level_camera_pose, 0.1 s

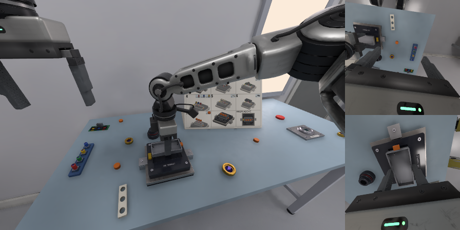R -22 300 291, 0 100 0, 23 0 -97, 51. L -224 89 203, 0 100 0, -99 0 -12, 110. Base. Camera 385, 0 52 86, 100 0 0
R494575323500600500523500403051 L444522301500600500401500488110 B500500500

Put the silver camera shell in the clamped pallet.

R494576323500600500523500403041
